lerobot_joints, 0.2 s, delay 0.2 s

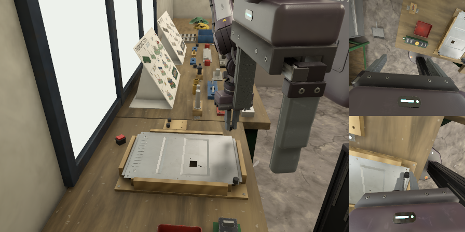R joints 92 55 -122 140 -69 -22 -109, 258 -191 933, 0 0 -100, -99 -15 0, 13. L joints -3 138 19 117 -74 48 134, 389 323 1249, 0 0 -100, 0 -100 0, 110. Torso joints 819. Base. Camera 494 560 1391, -6 -87 -48, -100 7 -1
{"right_j1.pos": 91.9, "right_j2.pos": 55.3, "right_j3.pos": -121.6, "right_j4.pos": 139.8, "right_j5.pos": -68.5, "right_j6.pos": -21.8, "right_j7.pos": -108.7, "right_grip.pos": 12, "left_j1.pos": -2.5, "left_j2.pos": 138.4, "left_j3.pos": 18.6, "left_j4.pos": 116.9, "left_j5.pos": -73.7, "left_j6.pos": 48.0, "left_j7.pos": 133.8, "left_grip.pos": 100, "t1.pos": 819.2, "forward.pos": 0.0, "left.pos": 0.0, "turn_left.pos": 0.0}

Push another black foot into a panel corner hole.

{"right_j1.pos": 89.6, "right_j2.pos": 54.6, "right_j3.pos": -122.5, "right_j4.pos": 137.6, "right_j5.pos": -66.5, "right_j6.pos": -23.9, "right_j7.pos": -110.7, "right_grip.pos": 0, "left_j1.pos": -2.5, "left_j2.pos": 138.4, "left_j3.pos": 18.6, "left_j4.pos": 116.9, "left_j5.pos": -73.7, "left_j6.pos": 48.0, "left_j7.pos": 133.8, "left_grip.pos": 100, "t1.pos": 819.2, "forward.pos": 0.1, "left.pos": 0.1, "turn_left.pos": 0.0}
